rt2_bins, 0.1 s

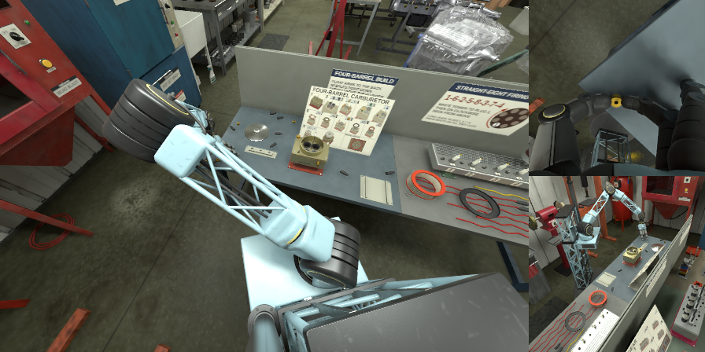R 679 307 827, 1 -5 -100, 35 -94 5, 14, tips 0 -21 158, 30 109 169, 0 17 160, -30 109 169. Base. Camera 9 188 1615, 54 -12 -83, -22 -98 0

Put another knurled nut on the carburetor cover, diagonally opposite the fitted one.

0 128 128 131 128 128 128 255 128 128 128 128 126 129 128 128 128 128 126 129 128 128 128
